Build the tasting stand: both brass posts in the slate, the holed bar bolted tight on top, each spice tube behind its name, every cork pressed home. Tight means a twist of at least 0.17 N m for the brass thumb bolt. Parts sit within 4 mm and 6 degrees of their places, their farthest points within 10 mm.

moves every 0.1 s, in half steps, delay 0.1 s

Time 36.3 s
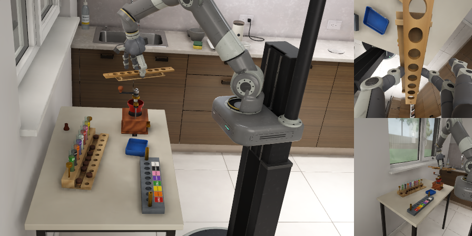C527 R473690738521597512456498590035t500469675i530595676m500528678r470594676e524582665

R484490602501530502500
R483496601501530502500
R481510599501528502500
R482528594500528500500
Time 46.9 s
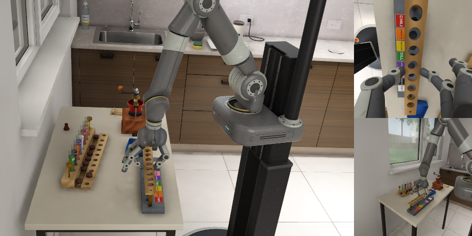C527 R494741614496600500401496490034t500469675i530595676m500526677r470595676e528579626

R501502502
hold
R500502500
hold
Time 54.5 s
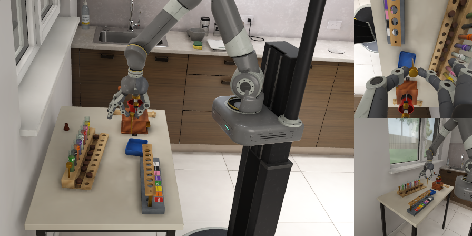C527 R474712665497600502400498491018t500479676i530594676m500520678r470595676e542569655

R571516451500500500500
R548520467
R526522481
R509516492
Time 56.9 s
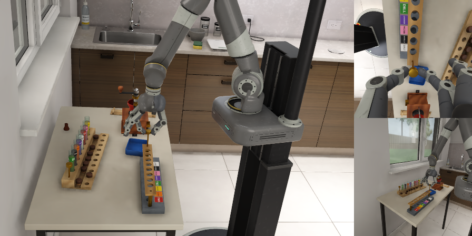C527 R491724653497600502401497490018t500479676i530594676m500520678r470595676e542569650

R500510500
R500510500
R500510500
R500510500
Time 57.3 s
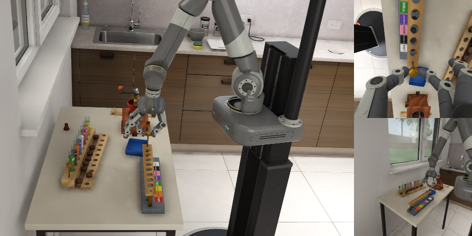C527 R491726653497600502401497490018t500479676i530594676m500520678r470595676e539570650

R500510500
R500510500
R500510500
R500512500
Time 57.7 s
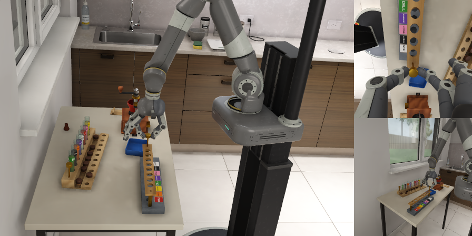C527 R491729653497600502401497490018t500479676i530594676m500520678r470595676e537571650

R500512500
R500510500
R500508500
R500510500
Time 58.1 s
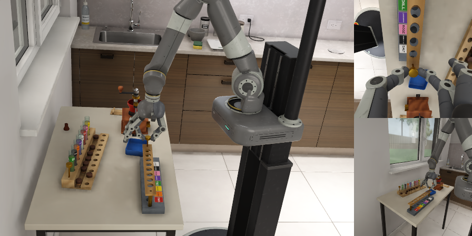C527 R491731653497600502401497490018t500479676i530594676m500520678r470595676e535573651

R500510500
R500510500
R500510500
R500510500
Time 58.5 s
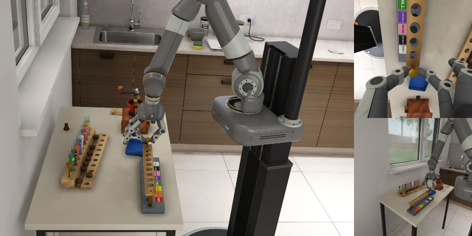C527 R491734653497600502401497490018t500479676i530594676m500520678r470595676e532574650

R500510500
R500512500
R500510500
R500510500
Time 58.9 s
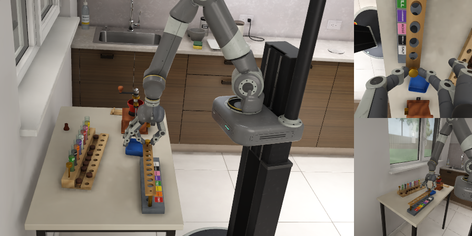C527 R491736653497600502401497490018t500479676i530594676m500520678r470595676e530575650

R500510500
R500510500
R500506500
R500500500
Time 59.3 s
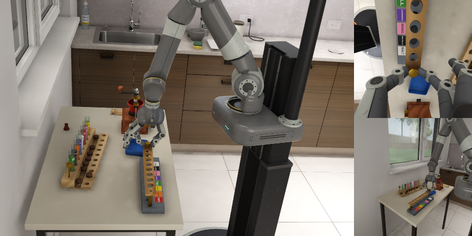C527 R491738653497600502401497490018t500479676i530594676m500520677r470595676e528577650

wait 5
R498498501t500511496m500485495
Rt500504499m500495499
Rt500499500m500501500
Rt500498500m500502500
Rt500497500m500503500
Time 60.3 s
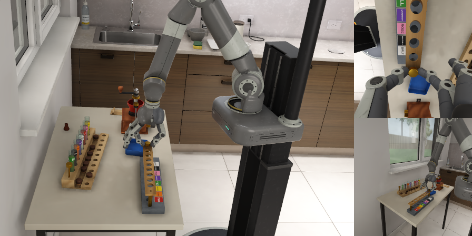C527 R491738653496600502401497490022t500477676i530594676m500522678r470595676e529577650

R500500500t500496500m500504500
Rt500496500i500504498m500503500r500504498
Ri500509496r500508496
R500494500i500518490r500517490
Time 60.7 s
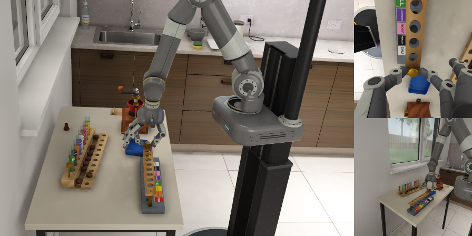C527 R491738653496600502401497490029t500473676i530596675m500526678r470597675e529576650

R495476497t500499500i500517490r500516490
R484460487500496500500t500497500i500514491m500503500r500516489
R458452472500490500500i500510493r500513490
R434452456500484497500i500508494m500502500r500509493
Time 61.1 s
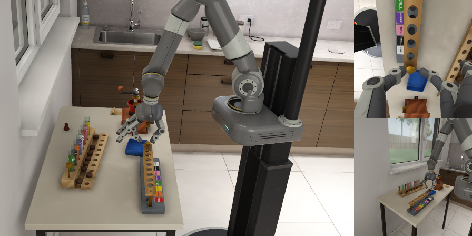C527 R488732651496600502401496488033t500471676i530615664m500527678r470617663e533574650

R415466446500476497500i500507495r500506495
R410482442499470498500i500505496
R409492441497468500500
R409498441497470500500i500501499
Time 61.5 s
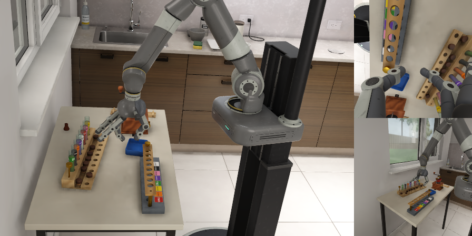C527 R467725637497600501406498466036t500469676i530624658m500528678r470624657e528577647

R410504440500470500500
R409506438500468500500
R409508441498468501500
R409510441498470501500
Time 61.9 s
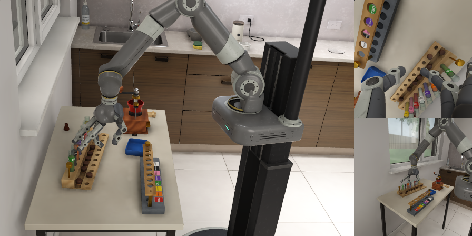C527 R449726625498600501415499447036t500469676i530625657m500528678r470624657e518585644

R409512441498470501500
R410514440498470501500
R414516441498474501500
R421520449498480501500
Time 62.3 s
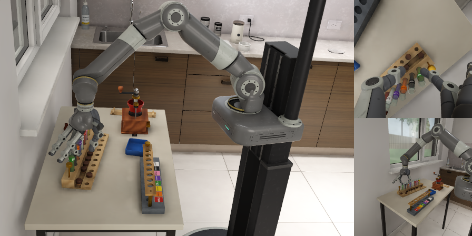C527 R429729612499600499430499429036t500469676i530625657m500528678r470624657e506598640

R442522462498488501500
R466522479
R485512492500498503500
hold
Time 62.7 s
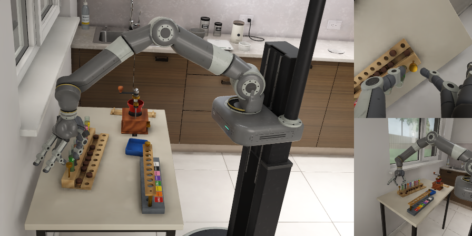C527 R418733605500600499435499424036t500469676i530625657m500528678r470624657e497612635

hold
hold
hold
R500510500500502500500
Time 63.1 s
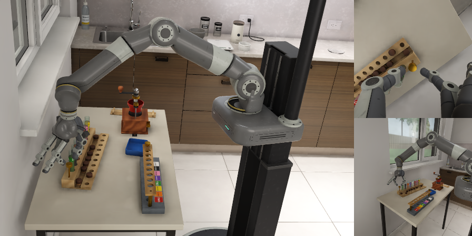C527 R418733605499600499436498423036t500469676i530625657m500528678r470624657e497612635

R501520502
R501524502
R500522500t500505500m500496500
R500518500t500512500m500488500
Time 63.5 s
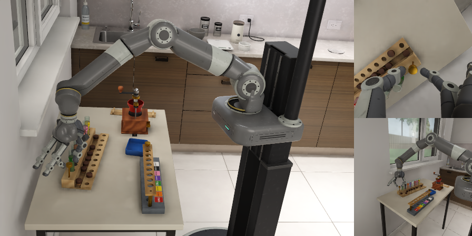C527 R418737605499600499435498424035t500470676i530625657m500528678r470624657e496614635

R500514500t500504499i500499501m500494499r500499501
R500508500t500503500i500501500m500498500r500501500
Rt500504499i500499500m500495499r500500501
Rt500510497i500496504m500486496r500496504
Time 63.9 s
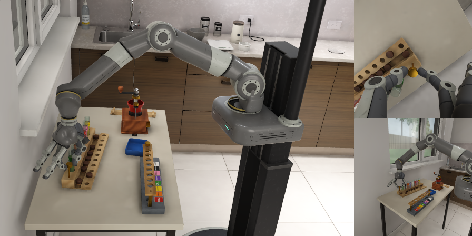C527 R418740605499600499435498424023t500476676i530625656m500522678r470625657e495616635

Rt500514495i500493506m500479492r500493506
Rt500514495i500492506m500478491r500492506
Rt500515495i500492506r500492506
R500496500i500492506r500492506
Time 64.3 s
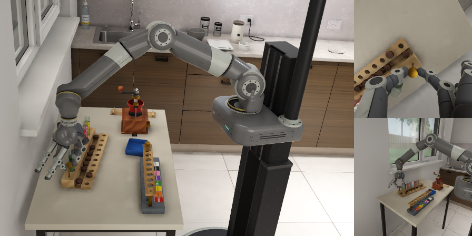C527 R418740605499600499435498424019t500478676i530615665m500520678r470616664e495616635

R500480500t500514495i500492505m500478491r500492505
R500460500i500492505r500492505
R503442500r500492505
R507434499499498498500i500494503r500492505
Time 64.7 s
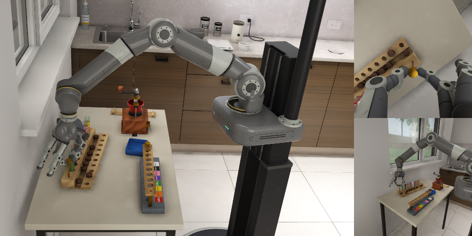C527 R418734605499600499435498424018t500478676i530606671m500520678r470607670e497613635

R522428492499482498500i500495503r500492504
R541432484500464500500i500495503
R557454478500450500500i500496502r500496502
R564480477500440497500i500498501r500496501
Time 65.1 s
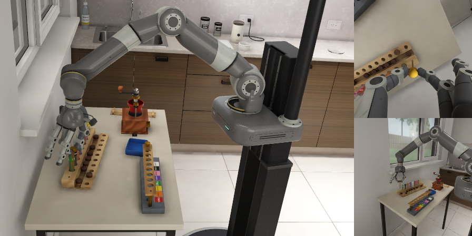C527 R424719603499600498451497413018t500478676i530600674m500520678r470598675e503602637

R564494477500438497500e521472519
R563494476500438497500i500499500
R565492474500438497500
R565492474499438498500
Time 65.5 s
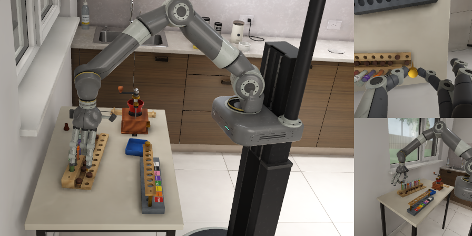C527 R439717597501600498497498400018t500478676i530598675m500520678r470594676e509595640

R564496477502438499500i500497501
R564494477502438499500
R565494474500438497500
R565492474500438497500
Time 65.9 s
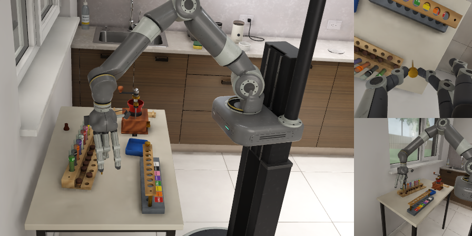C527 R453716592502600499544498410018t500478676i530595676m500520678r470594676e514589642

R564494477502438499500
R564494477502438499500
R565494474500438497500
R565492474500438497500
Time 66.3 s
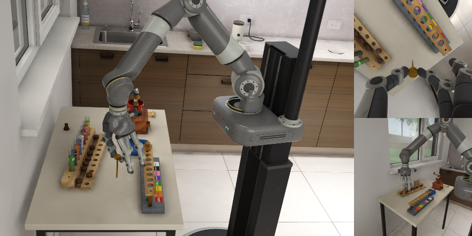C527 R469715586503600501584498446018t500478676i530595676m500520678r470594676e519584642

R564494477502438499500
R566494476500438500500
R565494474500438500500
R566494476502440499500
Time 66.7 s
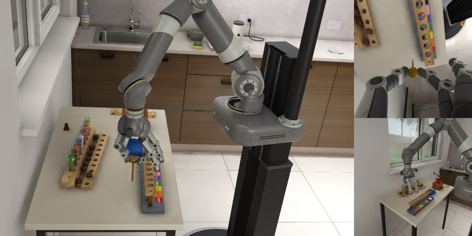C527 R482714581502600503599498486018t500478676i530595676m500520678r470594676e522581642

R569498473502448499500
R569506473502458499500
R550516482500476497500
R525522492499492498500e486510496
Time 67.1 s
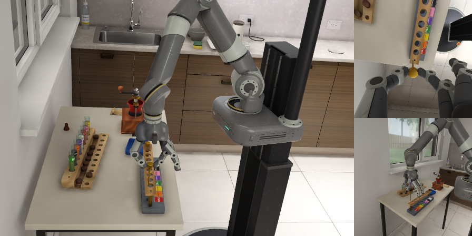C527 R497714575501600505597498523018t500478676i530595676m500520678r470594676e526579640

R506516498
hold
R502500499
R500500500500500500500
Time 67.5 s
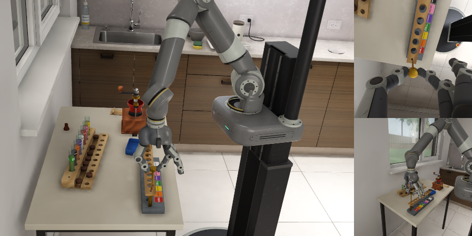C527 R498717575501600504597498525018t500478676i530595676m500520678r470594676e524580639

hold
R498502501
R498502504
R497504505
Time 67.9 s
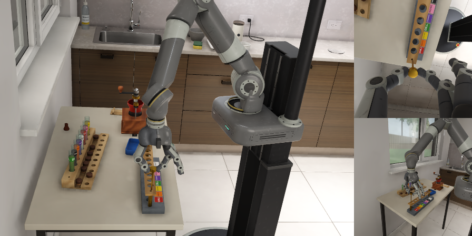C527 R498717575501600504597498525018t500478676i530595676m500520678r470594676e524580639

R495504504497500500500
R498506501
R500508500500500500500
R500506500
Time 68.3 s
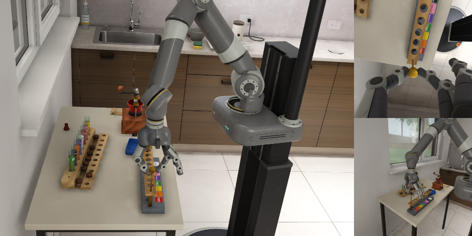C527 R498719576501600503597498525018t500478676i530595676m500520678r470594676e523581640

R500504500
R500504500
R500506500
R500508500
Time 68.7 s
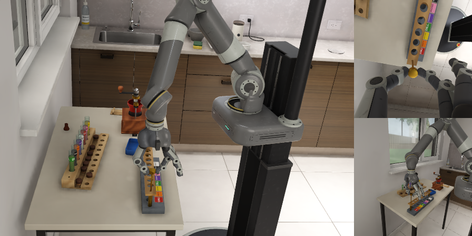C527 R498720575501600503597498525018t500478676i530595676m500520678r470594676e522581639

R500510500
R500510500
R500510500
R500510500
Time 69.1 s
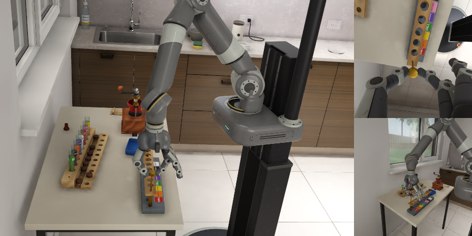C527 R498722575501600503597498525018t500478676i530595676m500520678r470594676e521583638

R500510500
R500510500
R501510502
R501510502
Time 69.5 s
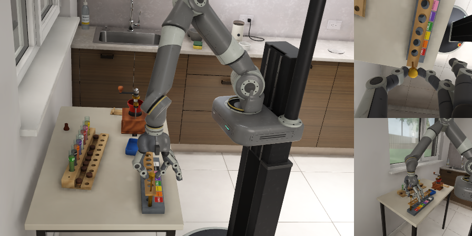C527 R498725575501600503597498525018t500478676i530595676m500520678r470594676e520584637

R500510500
R499510498
R500510500
R500510500
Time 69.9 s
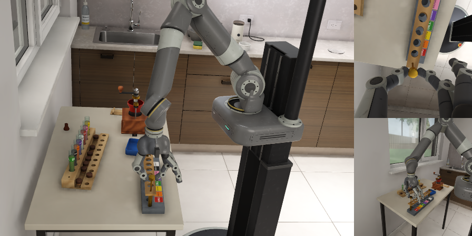C527 R498727575501600503597498525018t500478676i530595676m500520678r470594676e518585636

R501510502
R500510500
R500512500
R500510500
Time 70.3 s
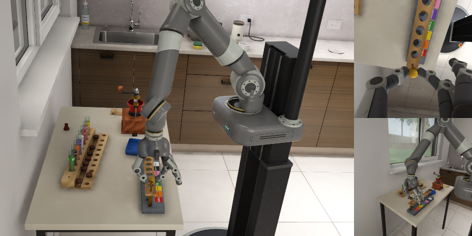C527 R498730575501600503597498525018t500478676i530595676m500520678r470594676e517586636

R500510500
R500510500
R500510500
R500510500
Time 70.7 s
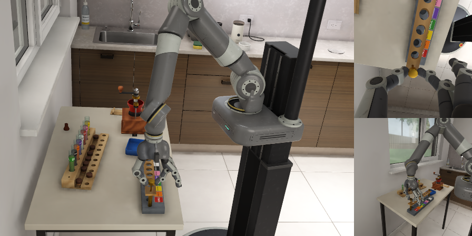C527 R498732575501600503597498525018t500478676i530595676m500520678r470594676e516588635

R500510500
R500510500
R500510500
R500510500
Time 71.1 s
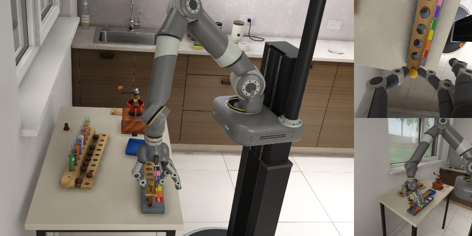C527 R498735575501600503597498525018t500478676i530595676m500520678r470594676e515589634

R501510502
R501510502
R500510500
R500510500
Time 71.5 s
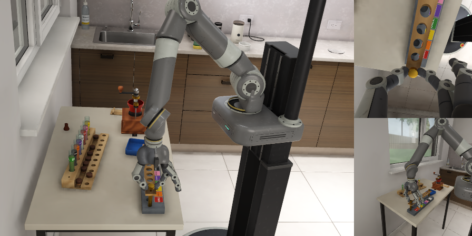C527 R498737576501600503597498525018t500478676i530595676m500520678r470594676e513590633

R500510500
R500506500
R500500500
hold
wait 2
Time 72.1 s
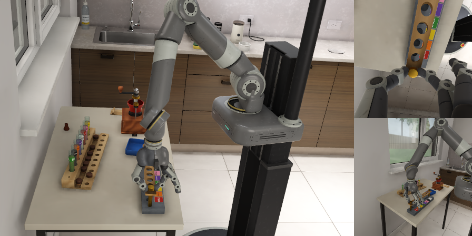C527 R498738575501600503597498525018t500478676i530595676m500520678r470594676e513591632

hold
hold
R500498500t500511496m500482493
Rt500504499m500493498
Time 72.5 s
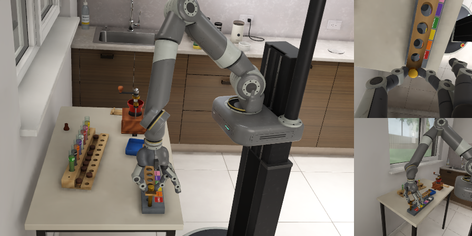C527 R498738575501600503597498525018t500478676i530595676m500520678r470594676e513591632

Rt500499500m500501500
Rt500498500m500502500
Rt500497500m500503500
Rt500496500m500503500
